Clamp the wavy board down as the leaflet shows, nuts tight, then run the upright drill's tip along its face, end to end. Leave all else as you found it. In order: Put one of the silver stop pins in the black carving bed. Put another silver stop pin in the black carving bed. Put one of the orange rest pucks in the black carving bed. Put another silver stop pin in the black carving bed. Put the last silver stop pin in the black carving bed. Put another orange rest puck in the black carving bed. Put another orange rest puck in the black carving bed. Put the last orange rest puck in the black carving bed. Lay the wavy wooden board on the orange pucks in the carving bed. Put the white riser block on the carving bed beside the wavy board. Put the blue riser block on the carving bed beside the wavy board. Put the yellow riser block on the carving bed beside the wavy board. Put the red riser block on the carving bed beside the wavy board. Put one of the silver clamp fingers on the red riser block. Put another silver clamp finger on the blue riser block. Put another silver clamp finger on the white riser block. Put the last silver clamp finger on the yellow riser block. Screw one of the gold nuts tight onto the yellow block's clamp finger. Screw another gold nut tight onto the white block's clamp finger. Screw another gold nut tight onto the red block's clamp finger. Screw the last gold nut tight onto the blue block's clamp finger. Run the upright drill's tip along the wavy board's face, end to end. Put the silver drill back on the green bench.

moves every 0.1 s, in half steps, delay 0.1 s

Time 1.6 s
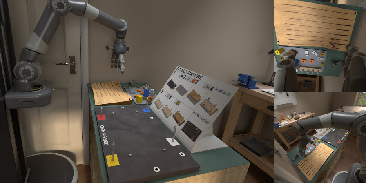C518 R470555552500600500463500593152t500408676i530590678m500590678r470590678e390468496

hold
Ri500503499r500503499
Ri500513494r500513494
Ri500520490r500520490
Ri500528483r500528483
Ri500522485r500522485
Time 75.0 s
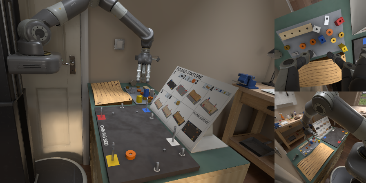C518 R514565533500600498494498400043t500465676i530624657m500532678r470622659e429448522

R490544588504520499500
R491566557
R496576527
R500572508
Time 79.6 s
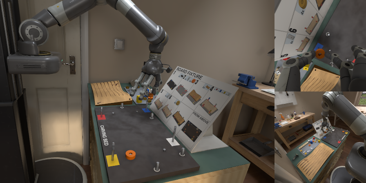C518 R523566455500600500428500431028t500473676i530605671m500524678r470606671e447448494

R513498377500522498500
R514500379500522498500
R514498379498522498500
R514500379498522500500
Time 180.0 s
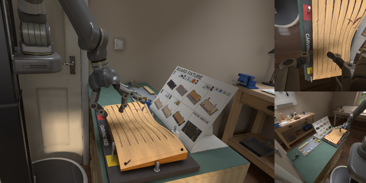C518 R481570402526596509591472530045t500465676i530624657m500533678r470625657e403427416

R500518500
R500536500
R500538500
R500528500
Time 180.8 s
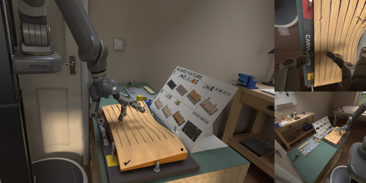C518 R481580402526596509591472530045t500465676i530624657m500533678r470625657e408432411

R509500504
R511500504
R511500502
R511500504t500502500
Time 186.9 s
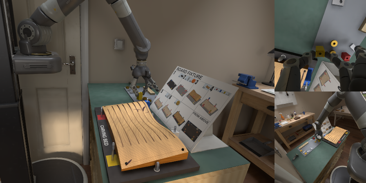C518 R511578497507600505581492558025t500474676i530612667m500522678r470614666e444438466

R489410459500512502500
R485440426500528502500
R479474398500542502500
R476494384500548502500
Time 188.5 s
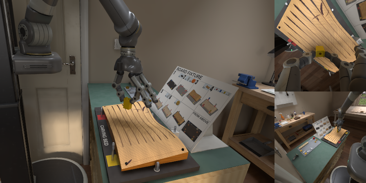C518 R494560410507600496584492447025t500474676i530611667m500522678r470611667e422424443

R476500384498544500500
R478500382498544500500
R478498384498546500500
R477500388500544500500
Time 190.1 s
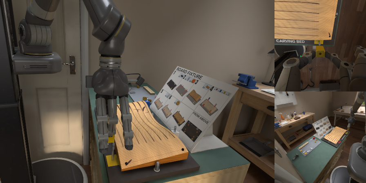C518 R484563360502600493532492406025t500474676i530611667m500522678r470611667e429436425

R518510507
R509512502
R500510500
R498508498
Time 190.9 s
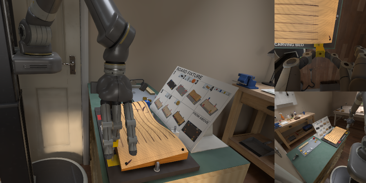C518 R487568361502600493531492405025t500474676i530611667m500522678r470611667e432439424

R498528500
R498530500
R500530500
R500532502
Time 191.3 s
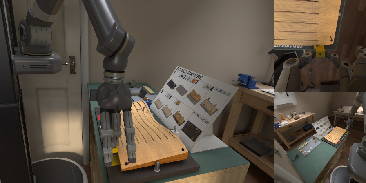C518 R487574361502600493532492405025t500474676i530611667m500522678r470611667e434442423

R500532500
R500530500
R500526500
R500520500
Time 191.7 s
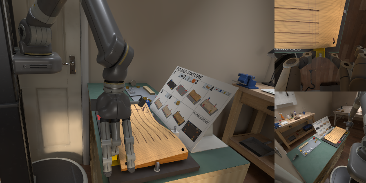C518 R487581361502600493531493405025t500474676i530611667m500522678r470611667e436446421

hold
hold
hold
hold
hold
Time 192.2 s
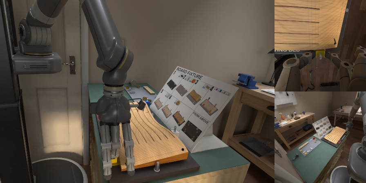C518 R487583361502600493531492405026t500473676i530611667m500523678r470611667e437447420

Rt500502499m500497499
Rt500499500m500499500
Rt500498500m500502500
Rt500497500m500503500
Rt500496500m500504500
Rm500504500
Rt500499500i500506495r500506495
Ri500510493r500510493
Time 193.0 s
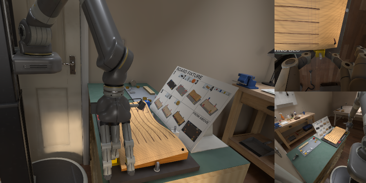C518 R487583361502600493531492405033t500470676i530611667m500526679r470611667e437447420

Ri500511492r500510493
Ri500507494r500508494
Ri500503497
Ri500502498r500502498
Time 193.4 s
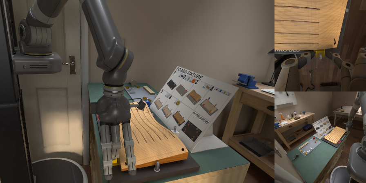C518 R487583361502600493531492405035t500470676i530623659m500528679r470622659e437447420

R500484500t500499500i500503497m500502500
R500456500r500501499
R499440504500494500500i500505496
R499442513502482498500t500499500
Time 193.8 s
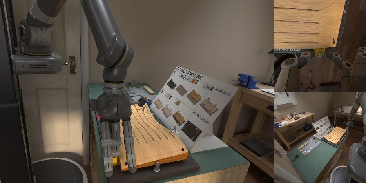C518 R487579361502600493531492405037t500469676i530620661m500529679r470624658e435445422

R499460523502466498500e463468499
R498482529504450497500
R500496541504442499500
R503500554504440499500
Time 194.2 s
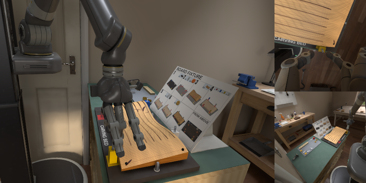C518 R487570364505600494549492413038t500468676i530623659m500530679r470624657e428438422

R508500570505440497500
R511498582505440497500
R511500592506442499500
R517500603506442501500
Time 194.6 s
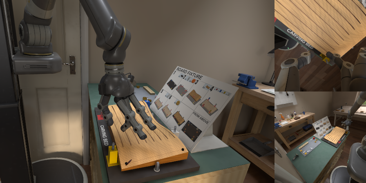C518 R488570380509600501586493449038t500468676i530623658m500530679r470624657e423434422

R518500609504440501500
R519500612504442501500
R521500618506444501500
R523500620506446501500
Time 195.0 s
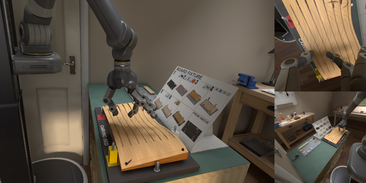C518 R492570404506600507600494492038t500468676i530623658m500530679r470624657e423431427

R524500617504446501500
R524500617505448503500
R527500619505450503500
R527500619505450503500e533514520
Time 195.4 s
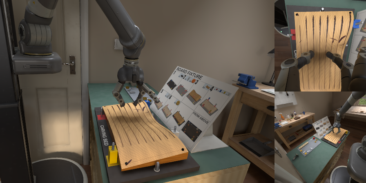C518 R497570430501599512594495533038t500468676i530623658m500530679r470624657e427431432

R527500619505448503500
R531500618504448501500
R531500618503448504500
R531500618503448504500
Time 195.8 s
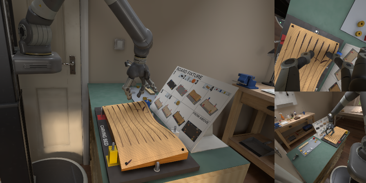C518 R502570453494599514577495564038t500468676i530623658m500530679r470624657e435435438

R533500618503448504500
R535500617501446504500
R536500615501444504500
R536500615501442504500
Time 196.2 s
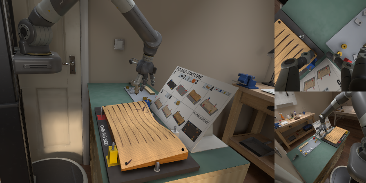C518 R510570482485598511541496591038t500468676i530623658m500530679r470624657e446442448

R538500606501442504500
R539502600499440504500
R539502590498440502500
R539500582498442502500
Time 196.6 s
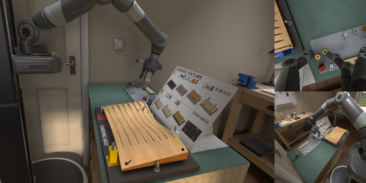C518 R518570506478597502496497600038t500468676i530623658m500530679r470624657e457455463

R545500568498442502500
R554502554498442502500
R558502523498450502500
R557500480498466500500
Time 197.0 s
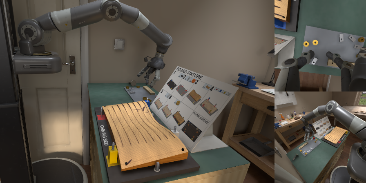C518 R528570521477597491453497588038t500468676i530623658m500530679r470624657e463470481

R554508444498482500500
R548524425
R534544436
R519556463500500498500
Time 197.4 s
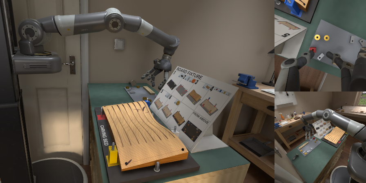C518 R540572512477596486439497579038t500468676i530623658m500530679r470624657e467482484

R507548486
hold
R500504498
hold
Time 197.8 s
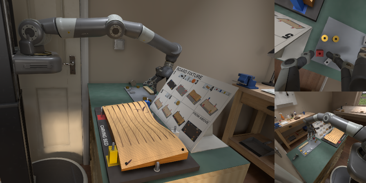C518 R542581507478596486439497579038t500468676i530623658m500530679r470624657e468489483

hold
hold
hold
hold
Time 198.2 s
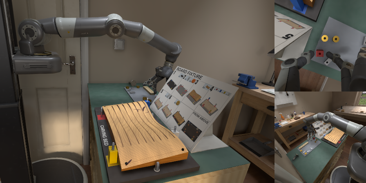C518 R542581507478597486439497579038t500468676i530623658m500530679r470624657e468488482

R500516502
R502534502t500505500i500501499m500495500
R502536502t500506500m500494500
R500526500m500494500
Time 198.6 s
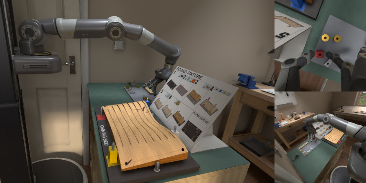C518 R542586507478596486439497579034t500470676i530623659m500528679r470624657e469491483

R500512500t500506500i500502498m500494500
R500502500t500504499i500501499m500494498r500498502
Ri500498501r500494505
Rt500504499i500497503m500493498r500493506
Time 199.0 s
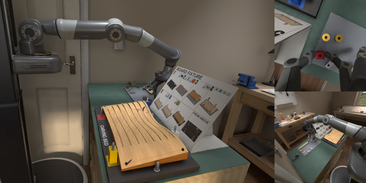C518 R542588507478597486439497579025t500474676i530622660m500523679r470624658e469493483

R500500500i500497502
Ri500499500r500494504
Ri500499501
R500498500i500495504r500496503
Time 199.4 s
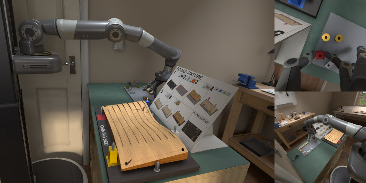C518 R542588507478597486439497579025t500475676i530617663m500523678r470615665e469493483

R500484500i500494504r500496503
R500462500i500499501
R498432500i500499500e496460489
R489416506i500499501
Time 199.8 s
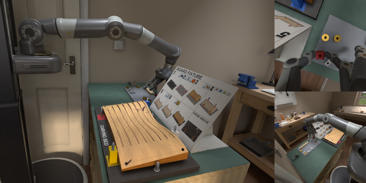C518 R542582507478597486439498579025t500475676i530614666m500523679r470611668e469490483

R465430526500502500500i500499500m500494498
R438456548500504500500i500498501
R418476560500506502500
R405488565500506502500
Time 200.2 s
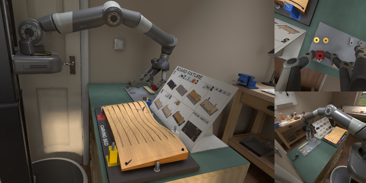C518 R533569515479597487440498580025t500475676i530611667m500523678r470611668e465474480

R393496555500508502500
R383498537500510502500
R382498504500510502500e464428463
R387498468500510502500e460428447
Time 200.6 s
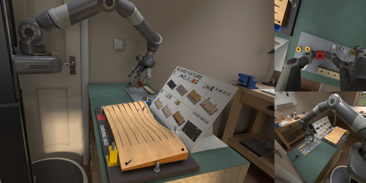C518 R512569524478597487445498583025t500475676i530611668m500523678r470611668e458458478

R401500435500512502500e456432438
R416500411500510502500
R433498395500510502500
R445498385500510502500
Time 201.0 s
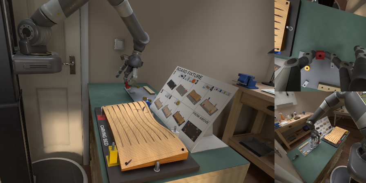C518 R488569509477597489452498588025t500475676i530611668m500523678r470611668e448442466

R457500380500508502500
R465500379500508502500
R470498377500508502500
R472498377500508502500
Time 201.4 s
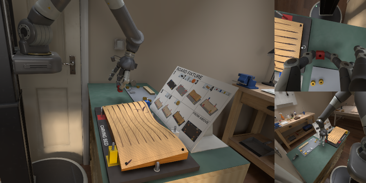C518 R479569483476597491458498591025t500475676i530611668m500523678r470611668e438433453

R476500376498508502500e462486447
R480500375498510500500
R482500375500510500500
R481500377500508500500
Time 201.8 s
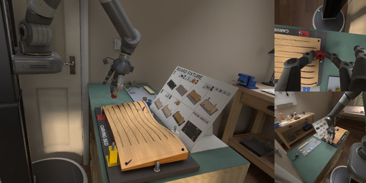C518 R474569456476597493464497593025t500475676i530611668m500523678r470611668e428429441

R478500392498506500500
R473500418498504500500
R478500452498504500500
R490498482
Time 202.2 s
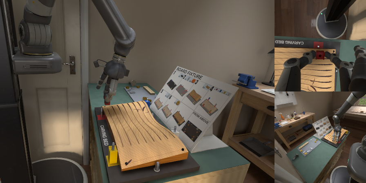C518 R469569436475597495468497595025t500475676i530611668m500523678r470611668e422427433

hold
hold
hold
hold
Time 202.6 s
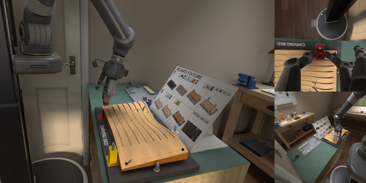C518 R468569433475597494469497595025t500475676i530611668m500523678r470611668e421427433

hold
R487504497
R474508493
R476510493500498500500
R487512495
